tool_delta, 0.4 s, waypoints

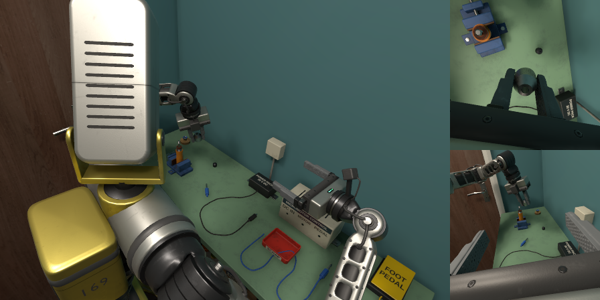R 206 467 547, -61 7 79, 78 -10 62, 110. L -67 586 881, 16 96 24, 95 -22 24, 29. Base. Camera 766, 4 59 81, 100 -6 0

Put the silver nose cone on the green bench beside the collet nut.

R500500500 L458517585496497598471
